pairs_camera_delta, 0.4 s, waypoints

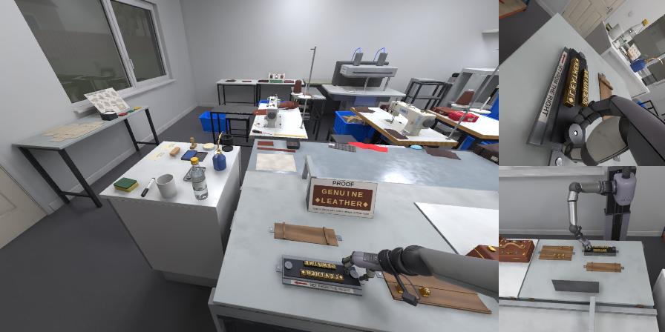R 354 363 590, 0 82 57, -82 -32 47, 30, tips 13 18 104, 20 60 105, 5 60 105, -9 34 55. Base. Camera 674, 0 -82 -57

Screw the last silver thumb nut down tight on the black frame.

position x=+0 y=-1 z=+0 rotation rx=+0.0 ry=+6.1 rz=+4.3 grip=-10 thumb thumb_x=+0 thumb_y=+5 thumb_z=+0 index index_x=+0 index_y=-6 index_z=+0 middle middle_x=+0 middle_y=-5 middle_z=+0 ring ring_x=+0 ring_y=+0 ring_z=+0 | base forward=+0 left=+0 turn_left=+0.0
